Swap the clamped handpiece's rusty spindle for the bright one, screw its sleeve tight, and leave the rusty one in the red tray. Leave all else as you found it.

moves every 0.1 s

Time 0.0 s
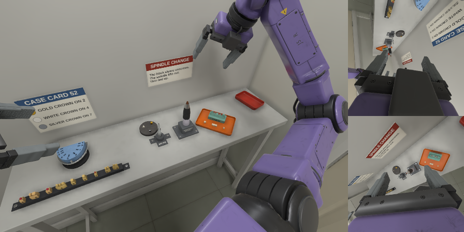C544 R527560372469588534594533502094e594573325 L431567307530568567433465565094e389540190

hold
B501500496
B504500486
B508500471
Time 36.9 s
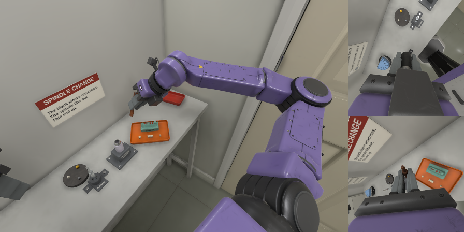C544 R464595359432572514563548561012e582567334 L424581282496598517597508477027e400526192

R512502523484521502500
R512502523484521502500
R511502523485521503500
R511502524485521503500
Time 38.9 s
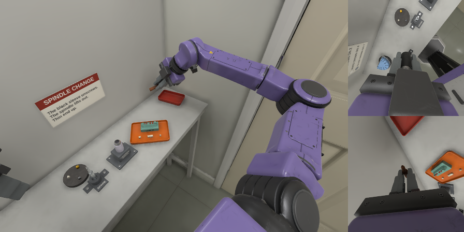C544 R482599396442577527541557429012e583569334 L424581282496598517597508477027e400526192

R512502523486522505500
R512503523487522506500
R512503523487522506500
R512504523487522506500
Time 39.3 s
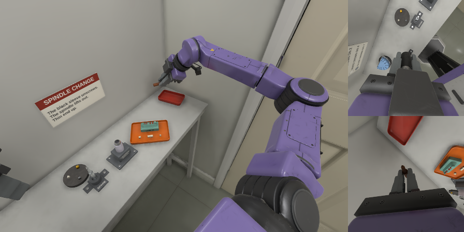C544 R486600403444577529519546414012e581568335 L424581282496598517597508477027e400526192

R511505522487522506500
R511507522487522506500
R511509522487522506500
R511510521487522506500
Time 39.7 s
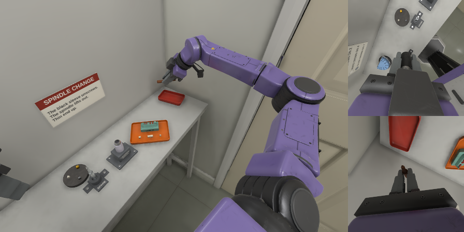C544 R490602411446578531495534406012e580568336 L424581282496598517597508477027e400526192

R511511520487522506500
R510514518487522506500
R509516517488522507500
R508519515488522507500e495499503
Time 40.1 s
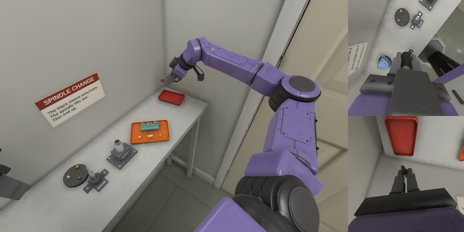C544 R493606417448579532470519406012e578568337 L424581282496598517597508477027e400526192

R507522513488522507500e495499503
R505528509489521506500e496499502
R504533506490519506500
R503535504493514504500
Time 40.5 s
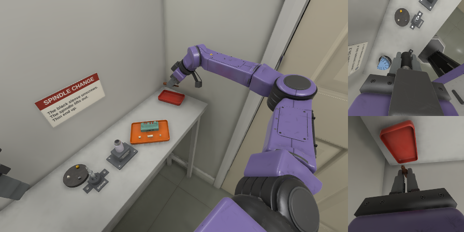C544 R494614420450580534449505414012e576568337 L424581282496598517597508477027e400526192

R502531502
R501521500
hold
hold
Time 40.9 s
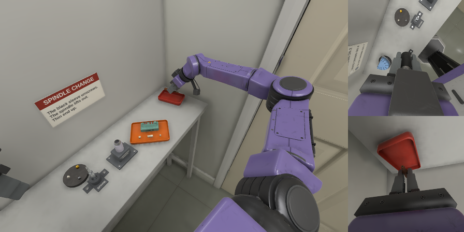C544 R495622420451580535443501418012e576569338 L424581281496598517597508477027e400526192

R500501500
R500500500
hold
R500501500
R500506500
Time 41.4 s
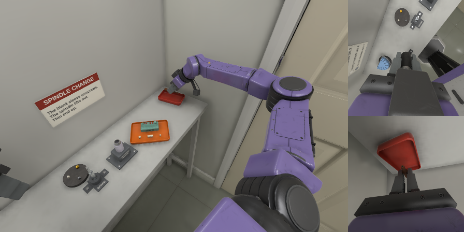C544 R495623421451580535443501418012e576569338 L424581282496598517597508477027e400526192

R500513500
R500518500
R500520500
R500518499
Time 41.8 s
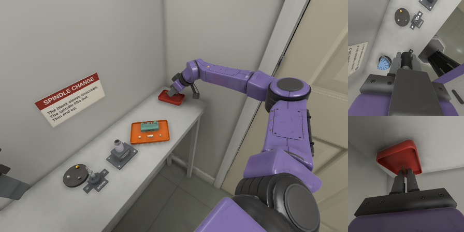C544 R495628421451580535443501418012e576570338 L424581281496598517597508477027e400526192

R500515499500500500513e498500501
R500509499e498498501
Re498497501
hold
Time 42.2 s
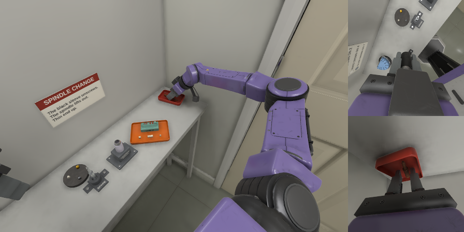C544 R495631420451580535443500418025e575570339 L424581282496598517597508477027e400526192

hold
R500500500
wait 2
R500492500
R500482500
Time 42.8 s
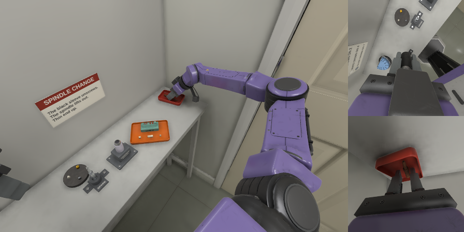C544 R495631421451580535443501418025e575570339 L424581282496598517597508477027e400526192

R499465499501498500500
R499453498502495499500
R497449495505489497500
R496452492508484495500
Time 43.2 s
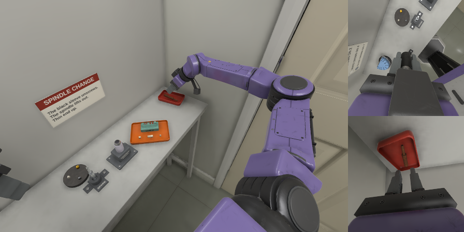C544 R495619420450580534446503416025e576568338 L424581282496598517597508477027e400526192

R494460489510480493500
R493468486512478493511
R491474483512478493500
R489478480512477493500
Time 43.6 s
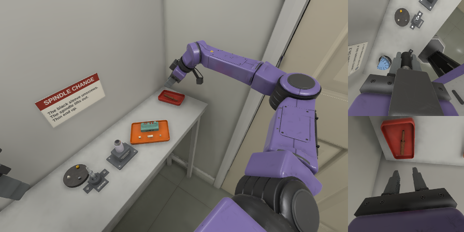C544 R493608416448579532467517407036e578566337 L424581282496598517597507477027e400526192

R488481478512477493500
R487485476512477493500
R486488474512478493500
R486491473512478494500
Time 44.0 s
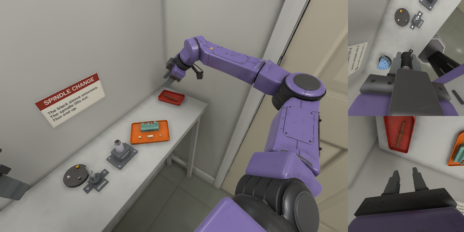C544 R489602409447579530492531405036e579565336 L424581282496598517597508477027e400526192

R486493472512478494500
R486496472513477494500
R485497472513477494500
R485498472513477494500
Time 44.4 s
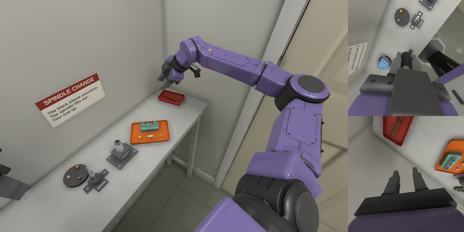C544 R485601401445579528514542410036e581566335 L424581282496598517597508477027e400526192

R485498472513478495500
R485498472513478495500
R485498472513478495500
R485498472513478495500
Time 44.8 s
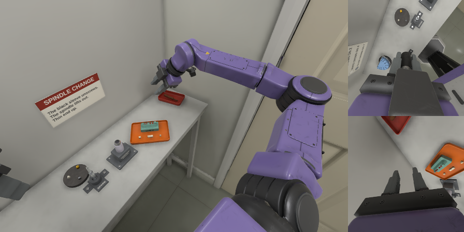C544 R479600392443578526540553426036e582566334 L424581282496598517597508477027e400526192

R485499471513478495500
R485499471513478495500
R485498471513477495500
R485498472513477495500
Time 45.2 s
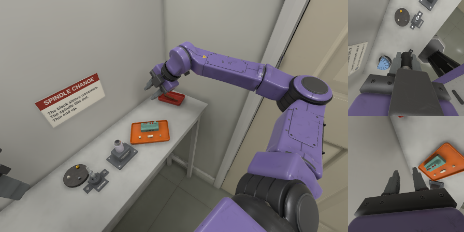C544 R475600383442578523559560446036e582566334 L424581282496598517597508477027e400526192

R485498472513477495500
R485499471514478496500
R485499471514478496500
R486499471514478496500
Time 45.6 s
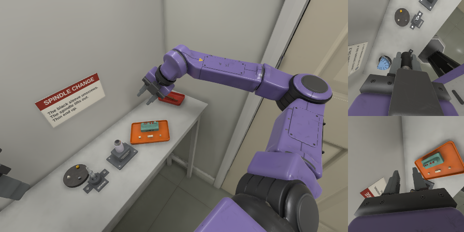C544 R470599374440578520572563471036e581565334 L424581282496598517597508477027e400526192

R486498471513478496500
R485499472513478496500
R485499472514478497500e494491501
R485499472514478497500
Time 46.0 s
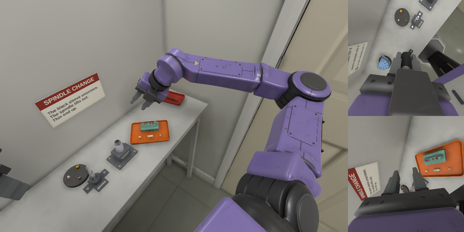C544 R465599365439578517579562499036e580563335 L424581282496598517597508477027e400526192

R486498471514478497500
R485498471514478497500
R485498471514478497500
R485499472514477497500
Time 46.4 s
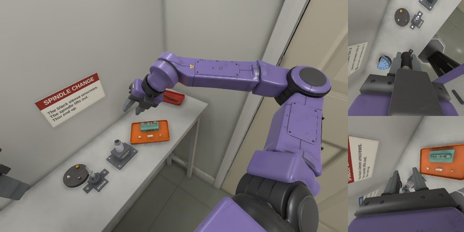C544 R461598356438577515578557527036e578560335 L424581282496598517597508477027e400526192

R485499472514477498500
R486499472514478498500
R486498471514478498500
R486498471515478498500
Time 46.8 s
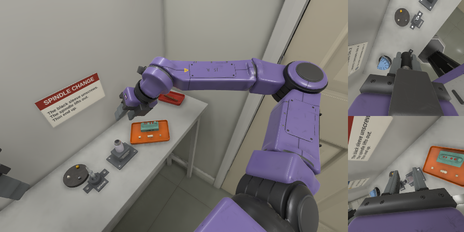C544 R456598347437577511569549553036e575558336 L424581282496598517597508477027e400526192

R485498471515478498500
R485499471515478499500
R485500471514478499500
R485501472514478499500
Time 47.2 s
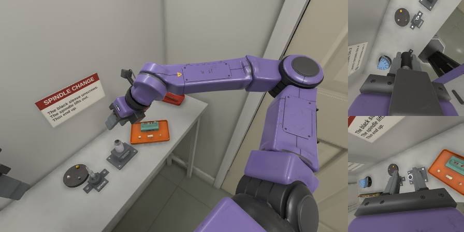C544 R452597338436576509554537576036e571554337 L424581282496598517597508477027e400526192

R486502471514478499500
R486503472515478499500
R486505472515478499500
R486507472515478499500
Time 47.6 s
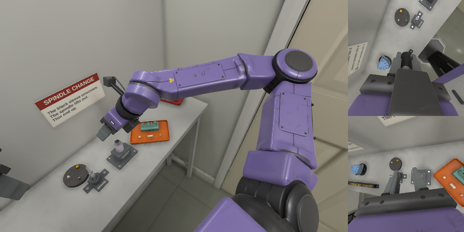C544 R447598329435576506535523591036e566551338 L424581282496598517597508477027e400526192

R485509471515478500500
R485511471514479500500
R483516468513480500500
R482520465512483500500
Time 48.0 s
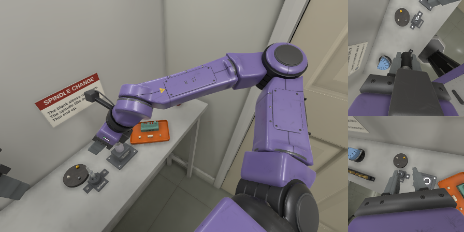C544 R442602320435576503513507599036e559548338 L424581282496598517597508477027e400526192

R483520467508488500500e469488500
R486518472505493501500e473490499
R492511482
hold
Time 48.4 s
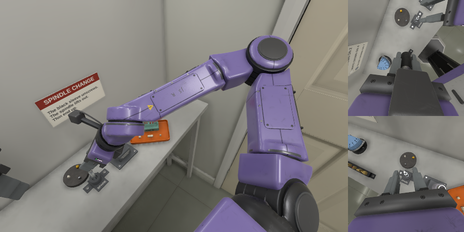C544 R438607311434576501502500600036e550545338 L424581282496598517597507477027e400526192

R499502497
hold
hold
hold
hold
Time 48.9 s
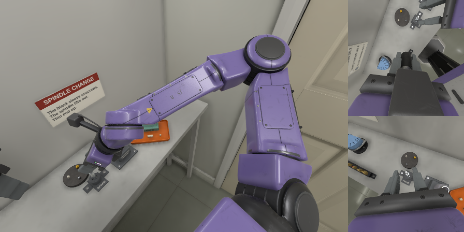C544 R437608310434575501502500600036e549544338 L424581282496598517597508477027e400526192

R499506500
R497514500
R494524500
R492531500
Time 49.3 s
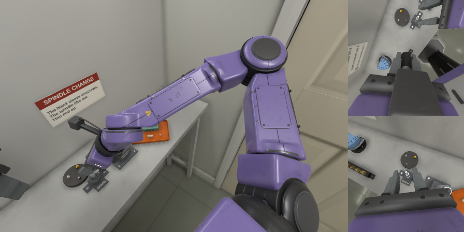C544 R436611310434575501502500600036e547545339 L424581282496598517597508477027e400526192

R492532500
R493530500
R494525500
R496520499
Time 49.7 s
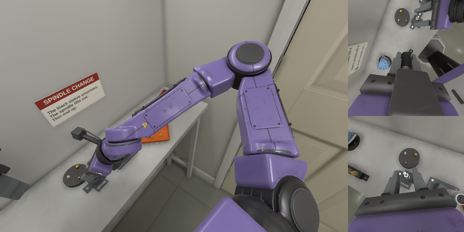C544 R434621310434575501502500600036e542549341 L424581282496598517597508477027e400526192

R497513499
hold
hold
R500500500500500499464
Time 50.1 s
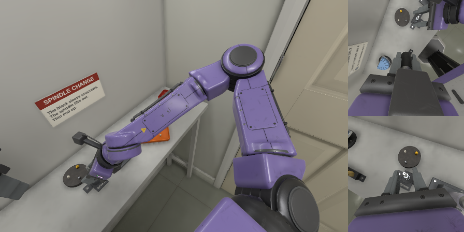C544 R433624310434575501502500600036e540550341 L424581282496598517597508477027e400526192

hold
hold
R500500500
hold
hold
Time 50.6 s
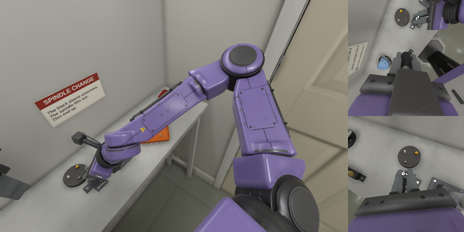C544 R433624310435576501502500600012e540550341 L424581282496598517597508477027e400526192

R500493500
R500485500
R500473500
R500462500
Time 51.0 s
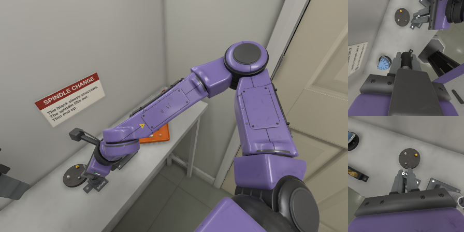C544 R433621310435576501502500600012e541548340 L424581282496598517597507477027e400526192

R501451502
R503443505
R510445514499500500500
R518452525498500500500
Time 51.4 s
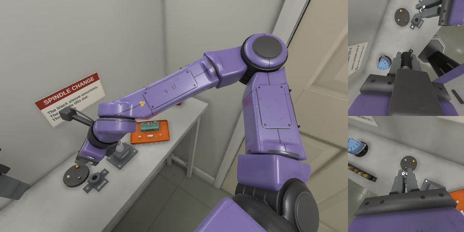C544 R434605312435576501502500600012e547544338 L424581282496598517597507477027e400526192

R527467538
R533481546
R534494548e545523499
R531502544e539522498
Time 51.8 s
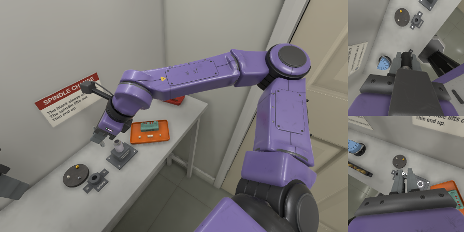C544 R444596326435576500502502600012e561549338 L424581281496598517597507477027e400526192

R523508534
R516512523
R508511513
R504507506500500500500
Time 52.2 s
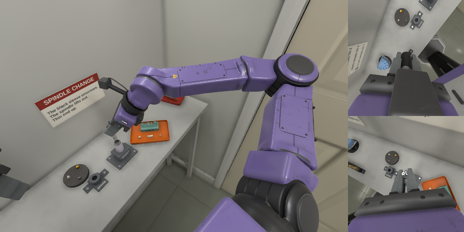C544 R449599334435576500502502600012e569554337 L424581282496598517597508477027e400526192

hold
hold
hold
R500505500
R500510500
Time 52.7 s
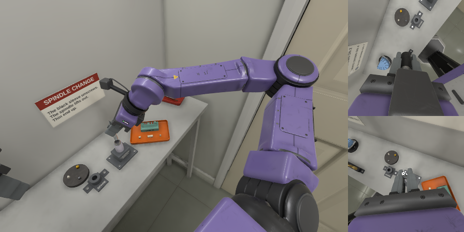C544 R449600334435576500502502600012e569555338 L424581282496598517597508477027e400526192

R500513500
R500512500
R500511499
R500510499
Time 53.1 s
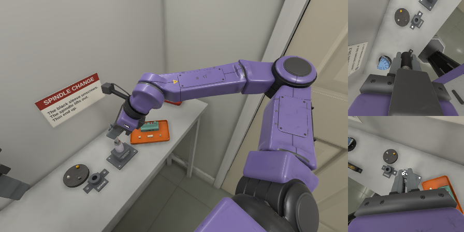C544 R449604334435576500502502600012e569556338 L424581282496598517597508477027e400526192

R500510499
R500513500
R500516500
R500518500
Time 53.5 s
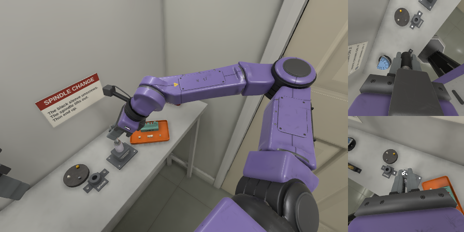C544 R449605335433575501502501600012e569557339 L424581282496598517597508477027e400526193

R500515501
hold
hold
hold
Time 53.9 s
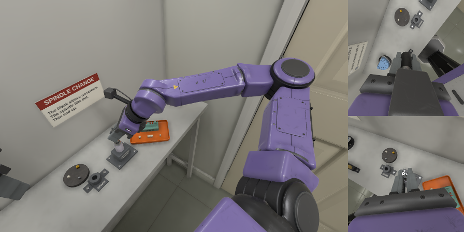C544 R449607334434575500501501600012e569557339 L424581282496598517597508477027e400526193

hold
R500504500
R500502500499500498524
R500501500
hold
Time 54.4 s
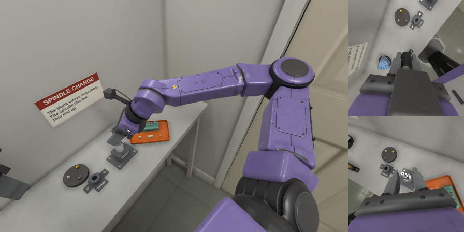C544 R450608334435576500501502600036e569557338 L424581281496598517597507477027e400526192

hold
hold
hold
hold
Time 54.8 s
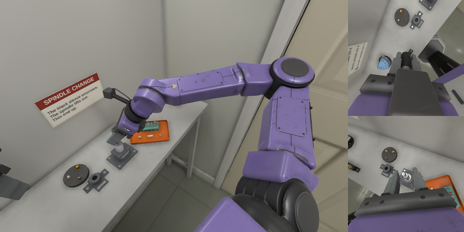C544 R449607334435576500501502600036e569557338 L424581282496598517597508477027e400526192

R506493500 L504500508
R513485500 L509500517499500500500
R524472501501501501500 L517500531498500500500
R534463504501503501500 L524500544496500499500
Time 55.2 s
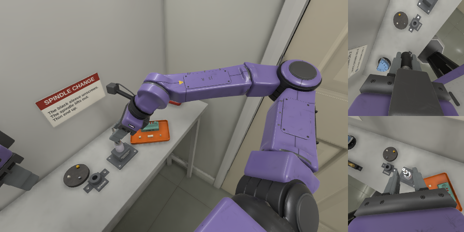C544 R454602334435576500502501600036e573558337 L427581287496599515597507477027e402524197

R545459512501508501500 L530500555495500499500
R552461522500512500500 L533500561494500498500
R555471535500516500500 L536501565494500498500
R556481545500517500500 L536501566494500498500
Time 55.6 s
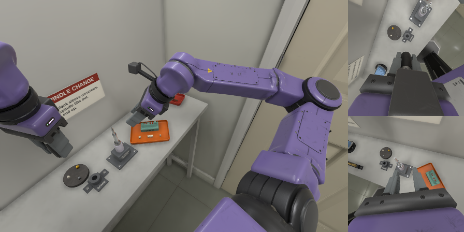C544 R469591342434575509515501599036e586566331 L436581306498600508597504477027e410523219

R553490550501517501500 L536502567494500499500
R550494550501516501500 L536505566494500499500
R541497543501513500500 L534513561495500499500
R532498533500509499500 L530521553497500499500
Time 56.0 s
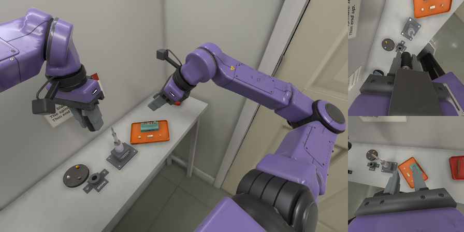C544 R484588356436574520530500595036e593579325 L447583326499600501597501477027e426530241

R519499521500505499500 L521527538
L512527523500500499500
L505520511
hold
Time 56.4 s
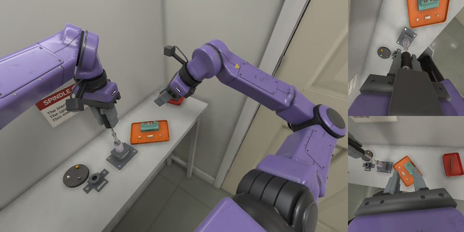C544 R488588360437574522533500594036e595582324 L452591334500600500597500477027e434539251

hold
hold
hold
hold
L499508500
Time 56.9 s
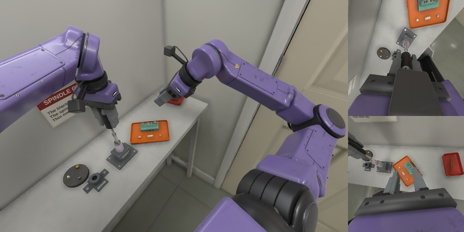C544 R488588360437574522533500594036e595582324 L452591334500600500597500477027e434540252

L499517499
L499528500500501500500
L499535500
L500535500
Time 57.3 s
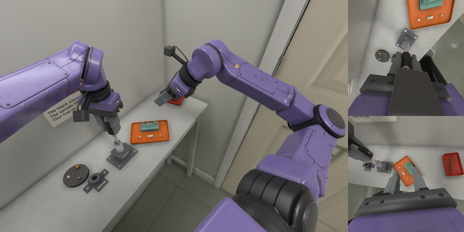C544 R488588360437574522533500594036e595582324 L451598334500600500597500477027e432542252

L500531499
L501525499
L500520499
L500517500
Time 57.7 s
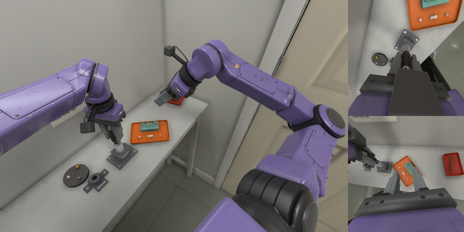C544 R488588360437574522533500594036e595582324 L452608334500600500597500476027e430545253

L500515500
L500515500
L500514500
L500510499
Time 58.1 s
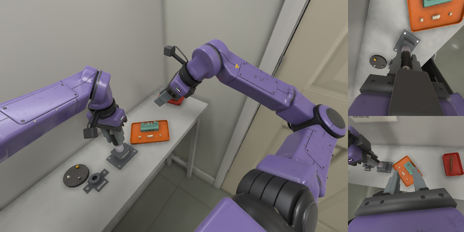C544 R488588360437574522533500594036e595582324 L452613334500600500597500476027e429546254

hold
hold
hold
L500502499500523500500
L500502499500546500500
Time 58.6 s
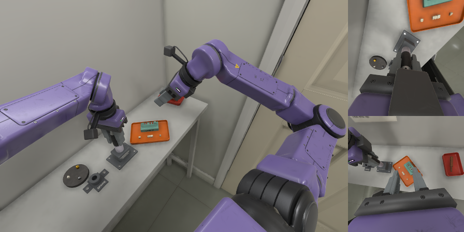C544 R488588360437574522533500594036e595582324 L452613334500600500596500473027e428547254

L499502499500566500500
L499502499500574500500
L499502499500577500500
L499502499500578500500e500502501
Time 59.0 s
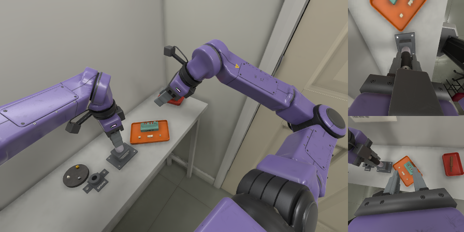C544 R488588360437574522533500594036e595582324 L451613334500600500562500421027e427548254

L499502499500578500500
L499502500500578501500
L499502500500578500500
L499502500500578500500
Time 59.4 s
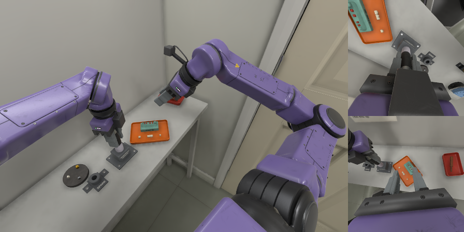C544 R488588360437574522533500594036e595582324 L451613334500600500473500404027e427549254

L499502500500578500500
R500500500 L499502500500578500500
L499502500500578500500
L499502500500578500500
